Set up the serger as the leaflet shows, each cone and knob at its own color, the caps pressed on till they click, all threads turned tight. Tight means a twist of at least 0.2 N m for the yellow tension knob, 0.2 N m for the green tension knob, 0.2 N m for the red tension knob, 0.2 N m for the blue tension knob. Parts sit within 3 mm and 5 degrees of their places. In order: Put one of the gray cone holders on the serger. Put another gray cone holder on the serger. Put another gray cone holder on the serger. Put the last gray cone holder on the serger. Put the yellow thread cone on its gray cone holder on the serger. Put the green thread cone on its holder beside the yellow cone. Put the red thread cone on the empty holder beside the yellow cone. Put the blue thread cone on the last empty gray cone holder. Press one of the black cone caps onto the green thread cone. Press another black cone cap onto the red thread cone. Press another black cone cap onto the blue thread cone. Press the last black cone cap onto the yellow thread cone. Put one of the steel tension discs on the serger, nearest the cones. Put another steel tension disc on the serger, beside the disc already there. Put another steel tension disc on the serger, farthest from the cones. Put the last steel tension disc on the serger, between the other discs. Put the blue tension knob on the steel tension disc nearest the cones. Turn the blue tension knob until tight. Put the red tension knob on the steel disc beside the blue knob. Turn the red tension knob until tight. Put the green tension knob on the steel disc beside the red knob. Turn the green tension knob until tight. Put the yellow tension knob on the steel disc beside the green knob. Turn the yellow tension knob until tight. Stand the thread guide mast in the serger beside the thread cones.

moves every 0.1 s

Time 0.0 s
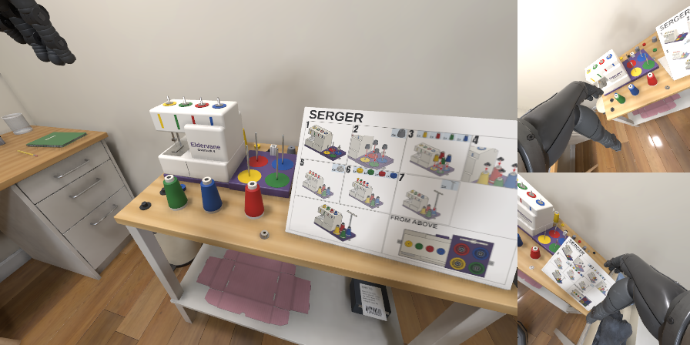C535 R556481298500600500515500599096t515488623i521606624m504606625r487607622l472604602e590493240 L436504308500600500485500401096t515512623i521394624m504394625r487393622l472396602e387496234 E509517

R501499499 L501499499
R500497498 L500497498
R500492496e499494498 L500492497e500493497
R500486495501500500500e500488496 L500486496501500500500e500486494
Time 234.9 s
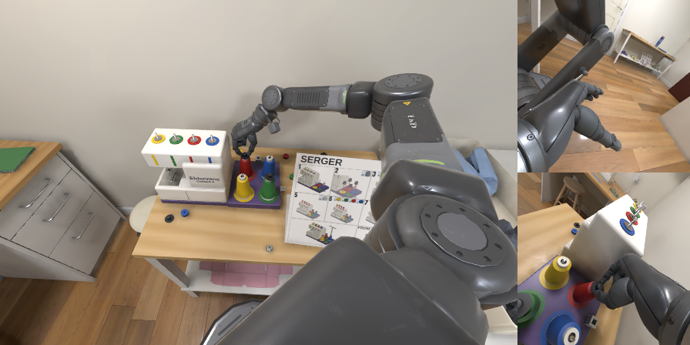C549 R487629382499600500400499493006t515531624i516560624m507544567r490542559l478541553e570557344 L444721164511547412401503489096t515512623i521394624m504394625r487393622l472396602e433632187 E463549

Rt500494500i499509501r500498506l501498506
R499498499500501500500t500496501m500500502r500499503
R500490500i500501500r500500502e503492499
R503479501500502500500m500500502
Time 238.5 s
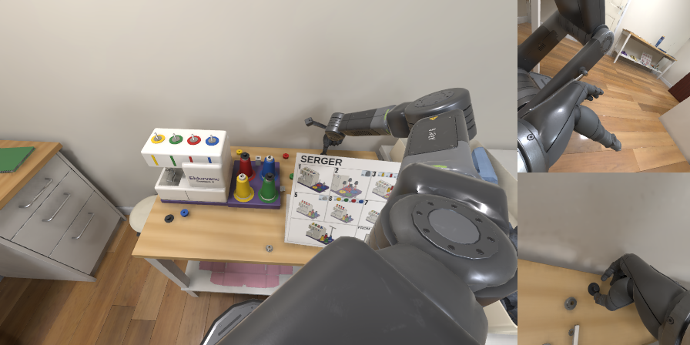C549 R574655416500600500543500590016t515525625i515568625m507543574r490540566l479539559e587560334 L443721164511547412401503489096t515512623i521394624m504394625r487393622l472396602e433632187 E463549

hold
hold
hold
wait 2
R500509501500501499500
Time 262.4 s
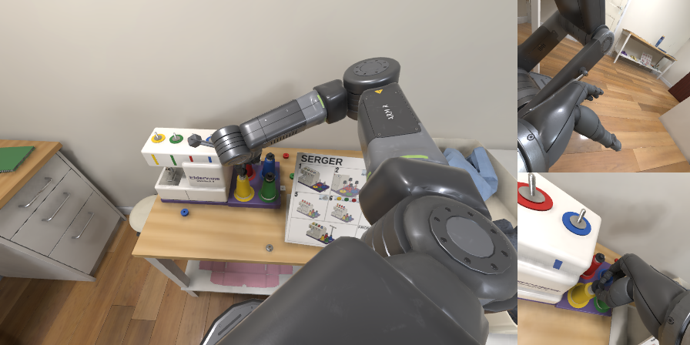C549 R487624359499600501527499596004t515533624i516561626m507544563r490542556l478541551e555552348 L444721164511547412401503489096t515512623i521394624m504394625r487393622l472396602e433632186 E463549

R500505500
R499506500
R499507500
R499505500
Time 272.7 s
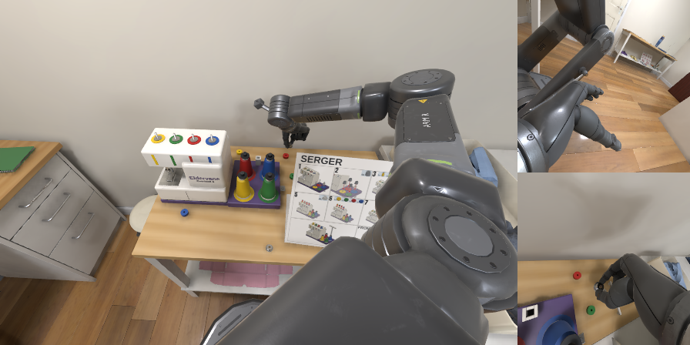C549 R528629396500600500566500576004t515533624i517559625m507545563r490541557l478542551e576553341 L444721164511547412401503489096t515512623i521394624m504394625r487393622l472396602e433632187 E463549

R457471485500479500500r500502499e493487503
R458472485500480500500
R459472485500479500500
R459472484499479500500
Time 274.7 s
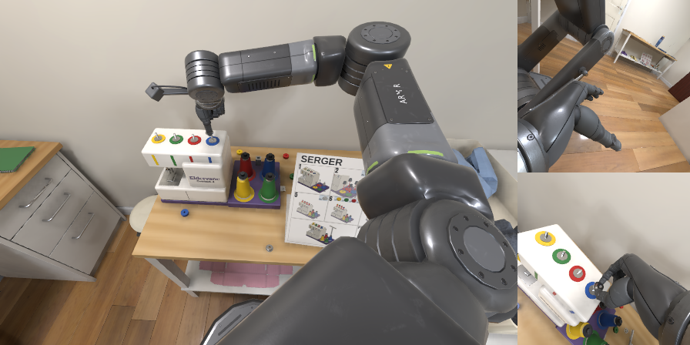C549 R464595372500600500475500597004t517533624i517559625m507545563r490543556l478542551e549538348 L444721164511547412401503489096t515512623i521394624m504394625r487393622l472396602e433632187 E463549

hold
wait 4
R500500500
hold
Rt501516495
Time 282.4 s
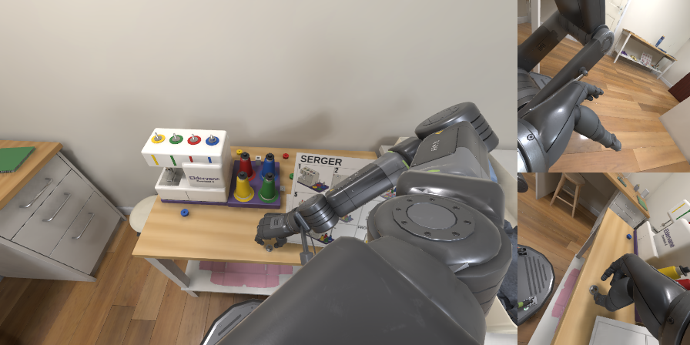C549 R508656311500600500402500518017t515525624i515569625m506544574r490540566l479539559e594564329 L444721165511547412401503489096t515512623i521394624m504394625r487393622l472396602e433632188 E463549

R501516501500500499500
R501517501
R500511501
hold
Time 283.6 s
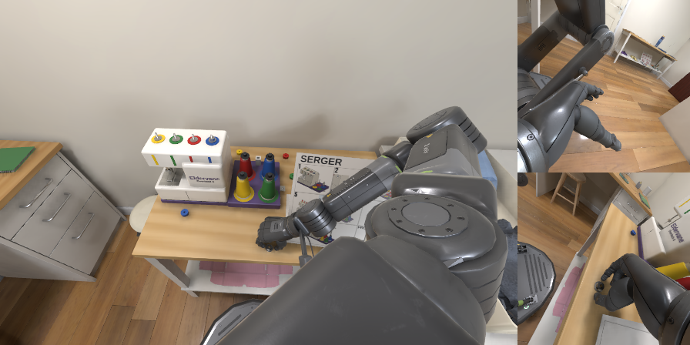C549 R509662311500600500402500518015t515526624i515568625m506544574r490540566l479539559e592567330 L444721165511547412401503489096t515512623i521394624m504394625r487393622l472396602e433632188 E463549

Ri500495500
Rt499504500i500495500
Rt499504500i500495500
hold
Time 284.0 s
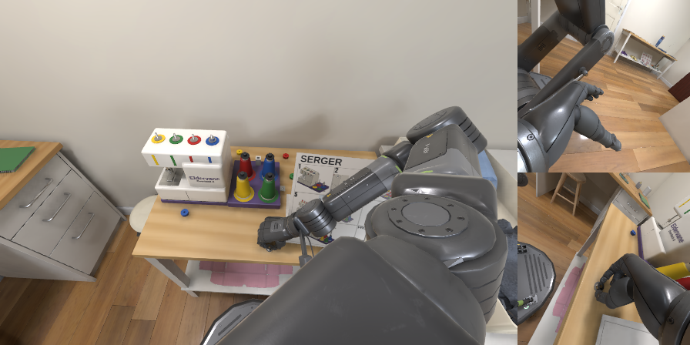C549 R509662311500600500402500518007t515531624i515562626m507544574r490540566l479539559e592567330 L444721165511547412401503489096t515512623i521394624m504394625r487393622l472396602e433632188 E463549

Rt501504499i501494498r500500499
Rt501511497i502488496m500500497r500500497l500500498
Rt502516495i503484494l501500497
Rt502516494m500500497r500500497
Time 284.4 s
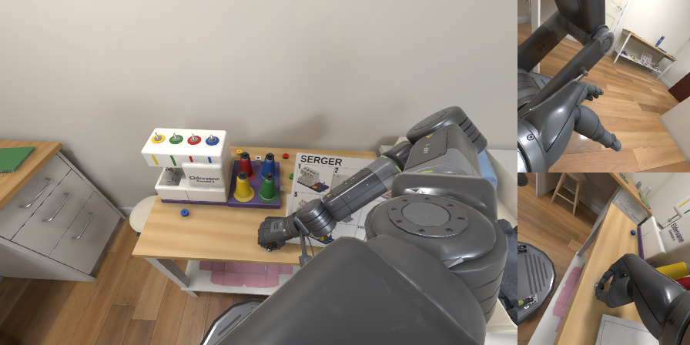C549 R509662311500600500402500518004t515533624i516559625m507544572r490540564l479539557e592567330 L444721165511547412401503489096t515512623i521394624m504394625r487393622l472396602e433632188 E463549

R499495500t502517494i503484494m500500497r500500497l501501497
R499486501m500500497r500500497
R501475504500497500500m500500497r500500497l500500498
R504465508500494500500m500500497r500500497l500500498
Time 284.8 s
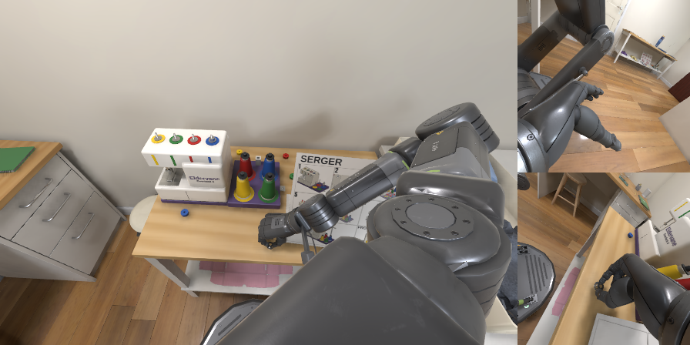C549 R510656312500600500401500516003t515534624i517560625m507544568r490540560l479540554e594564329 L444721165511547412401503489096t515512623i521394624m504394625r487393622l472396602e433632187 E463549

R506460510500491500500
R506461512500490500500t502516495m500500497r500501498l500501498
R506464512500489500500
R507464514500488500500m500500497r500501498
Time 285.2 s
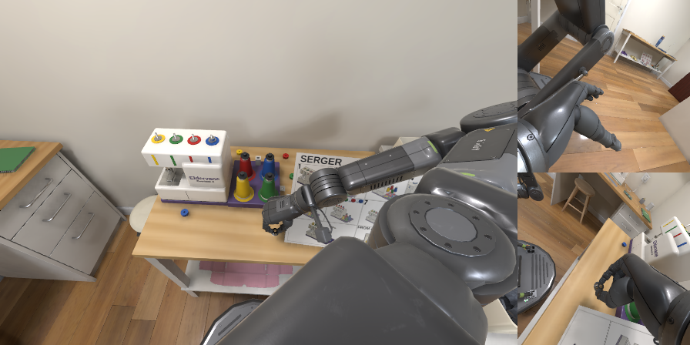C549 R512641317500600501400500502003t515533624i517560625m507544565r490540558l479541552e604556320 L443721165511547412401503489096t515512623i521394624m504394625r487393622l472396602e433632188 E463549

R509463514499487499500
R509461516499486499500m500501498r499501499l500501499
R510459517499485500500
R511456519500485500500
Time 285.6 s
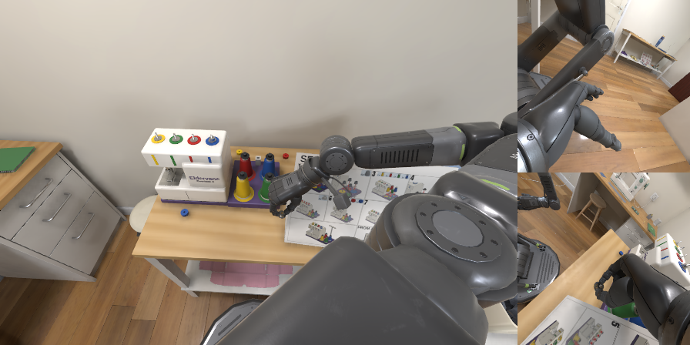C549 R517625323500600501401500484004t515533624i517560625m507545562r490541556l478542551e610554311 L443721165511547412401503489096t515512623i521394624m504394625r487393622l472396602e433632188 E463549

R512453519499485500500r500502499
R511455518499487500500
R509464515499490500500
R506475511500494500500
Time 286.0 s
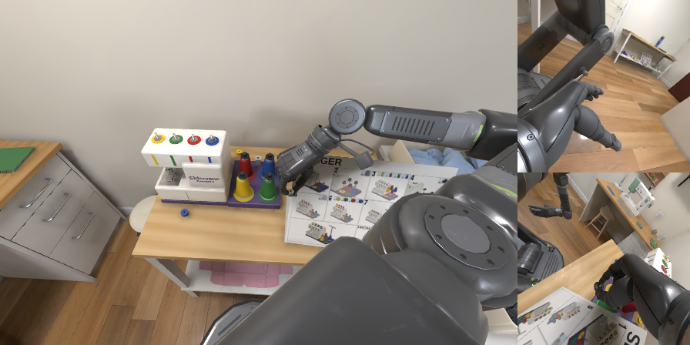C549 R521610330500600500405500468004t515533624i517560625m507545562r490543556l478542551e612554308 L443721165511547412401503489096t515512623i521394624m504394625r487393622l472396602e433632188 E463549

R502487506500497499500
hold
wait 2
R499500500
Rt503516494
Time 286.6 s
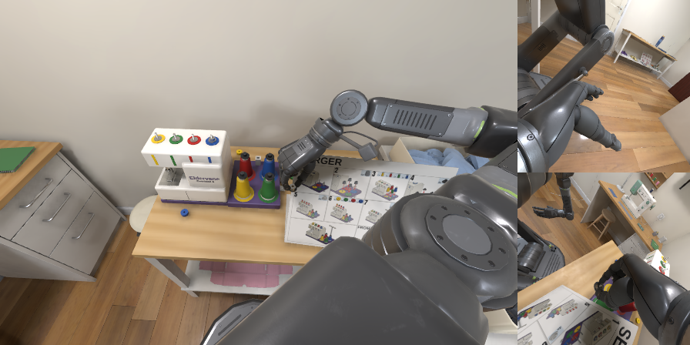C549 R522607331500600501406500467004t515533624i517560625m507545562r490543556l478542551e612554308 L443721165511547412401503489096t515512623i521394624m504394625r487393622l472396602e433632188 E463549

R499500500
hold
R498500500
hold
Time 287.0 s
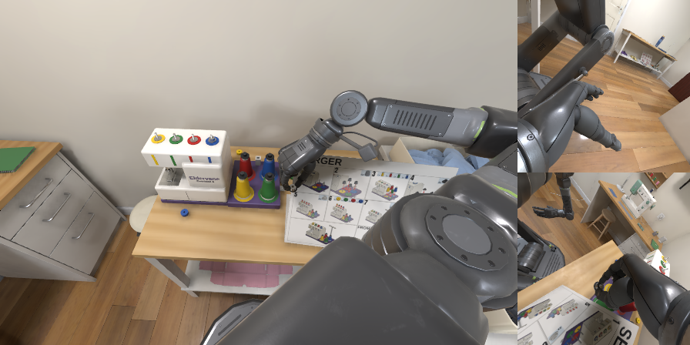C549 R522608331500600500406500467004t516534624i517560625m507545562r490543556l478542551e612554308 L443721165511547412401503489096t515512623i521394624m504394625r487393622l472396602e433632188 E463549

hold
hold
B501501503
B503502513
B507505528
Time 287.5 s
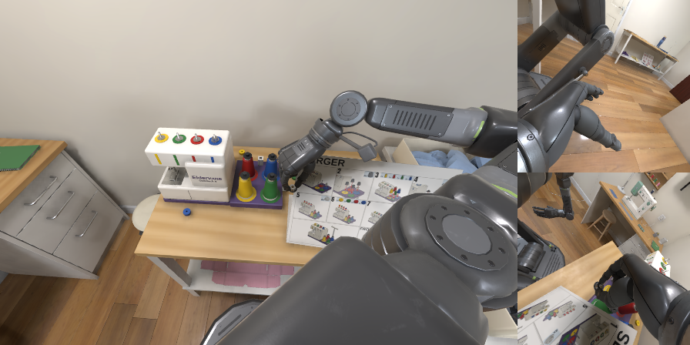C549 R522608331500600501406500467004t516534624i517560625m507545562r490543556l478542551e612554307 L443721165511547412401502489096t515512623i521394624m504394625r487393622l472396602e432632189 E463549

B510508543
B513511555
B515513564
B517515571
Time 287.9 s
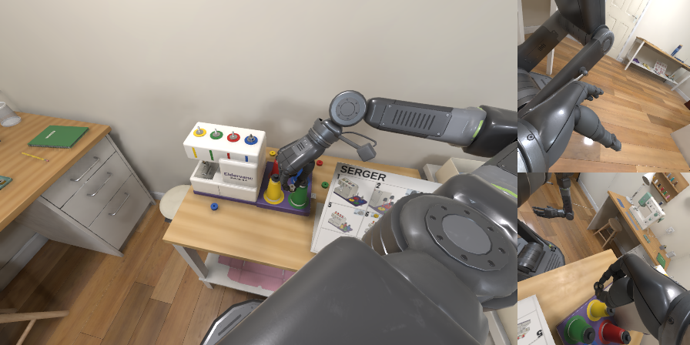C549 R521608331500600500406500467004t516534624i517560625m507545562r490543556l478542551e614553305 L443721165511547412401503489096t515512623i521394624m504394625r487393622l472396602e432632189 E463549

B517515575
B517515575
B516514571
B515513566
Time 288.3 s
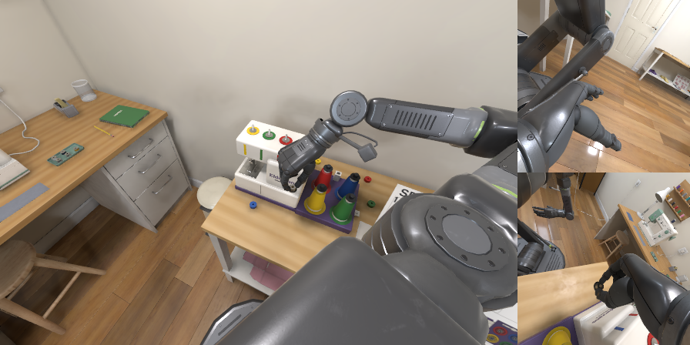C549 R522608331500600500406501467004t516534624i517560625m507545562r490543556l478542551e614553305 L444721164511547412401503489096t515512623i521394624m504394625r487393622l472396602e433632189 E463549

B513511556
B511509546
B508506532
B504503516
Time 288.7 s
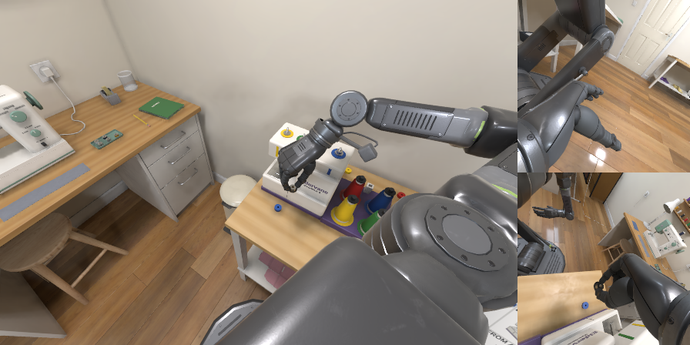C549 R522608330501600500406501467004t516534624i517560625m507545562r490543556l478542551e613554307 L444721164511547412401503489096t515512623i521394624m504394625r487393622l472396602e433632187 E463549

hold
hold
R505495506500501500500 B500500500
R509490515500502500500
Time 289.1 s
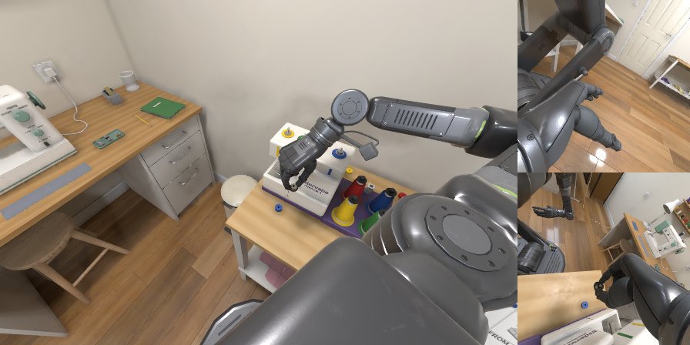C549 R523607332500600501405501468004t516534624i517560625m507545562r490543556l478542551e611554308 L443721165511547412401502489096t515512623i521394624m504394625r487393622l472396602e432632188 E463549

R516484528500505500500
R523479535500507500500
R527476539500509500500
R528476539500509500500
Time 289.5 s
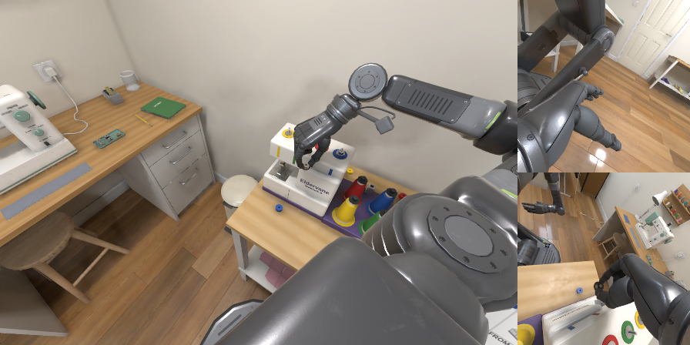C549 R532599345500600501403500477004t516534624i517560625m507545562r490543556l478542551e613553305 L443721165511547412401503489096t515512623i521394624m504394625r487393622l472396602e433632188 E463549

R528477540500509500500
R528479540500509500500
R528484541500509499500
R527491539500508499500
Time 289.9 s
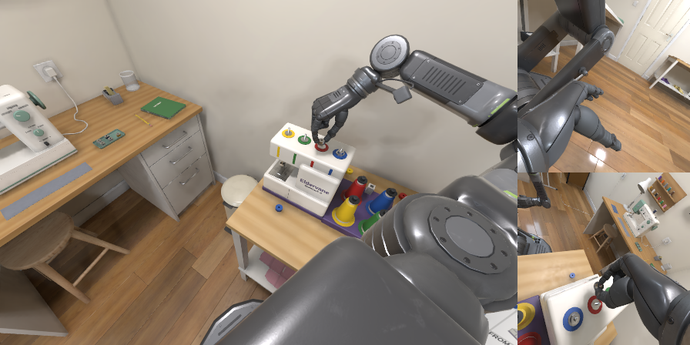C549 R544592361500600500401500489004t516534624i517560625m507545562r490543556l478542551e613553306 L443721165511547412401503489096t515512623i521394624m504394625r487393622l472396602e433632188 E463549

R519503528500505499500
R509511514500503500500e500503503
R501511504
hold
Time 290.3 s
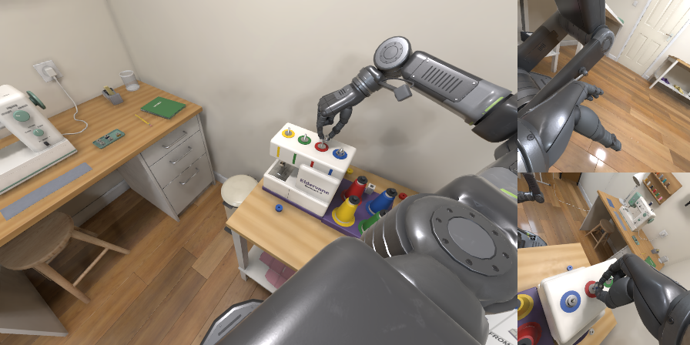C549 R548595366499600500400499493004t516534624i517560625m507545562r490543556l478542551e612554307 L443721164511547412401503489096t515512623i521394624m504394625r487393622l472396602e432632187 E463549

R498500500
R499500500500500499500
hold
hold
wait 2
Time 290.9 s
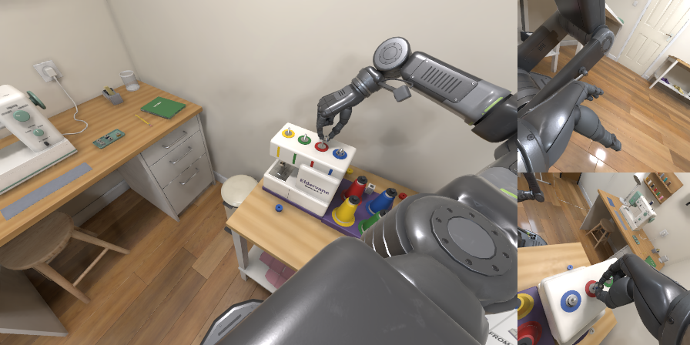C549 R548595366500600500400500493004t516534624i517560625m507545562r490543556l478542551e612554307 L443721164511547412401503489096t515512623i521394624m504394625r487393622l472396602e433632187 E463549

R498498500
R497498500
hold
hold
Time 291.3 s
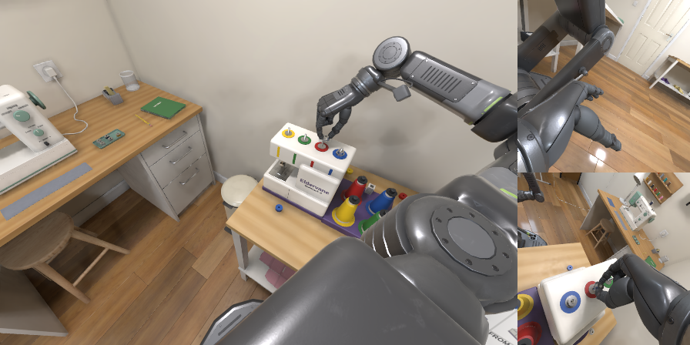C549 R548595366500600500400500493004t516534624i517560625m507545562r490543556l478542551e612554307 L443721164511547412401503489096t515512623i521394624m504394625r487393622l472396602e433632187 E463549

Rt503516495
hold
hold
R498500502501500502500
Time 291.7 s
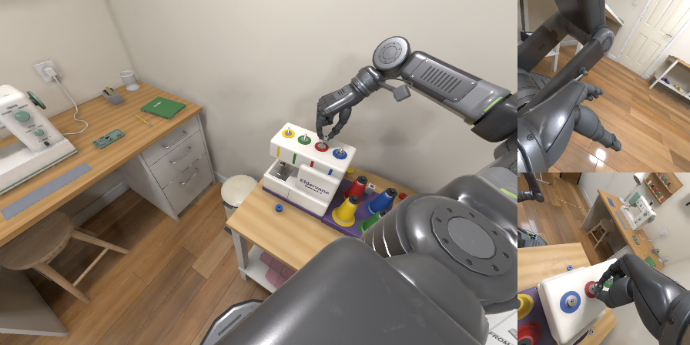C549 R548595366500600500400500493004t518533624i517560625m507545562r490543556l478542551e612554307 L443721165511547412401503489096t515512623i521394624m504394625r487393622l472396602e433632187 E463549

R497501502502500503500
R498502502
R498503501
R499504501
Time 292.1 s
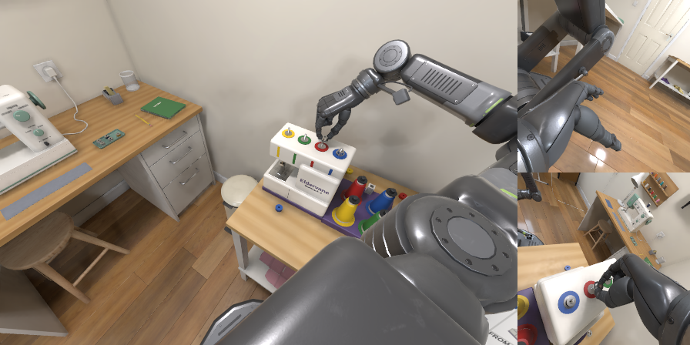C549 R548596367497600502400497493004t518533624i517560625m507545562r490543556l478542551e612554307 L443721165511547412401503489096t515512623i521394624m504394625r487393622l472396602e432632187 E463549

R498506500
R498507500
R498508500
R499508500
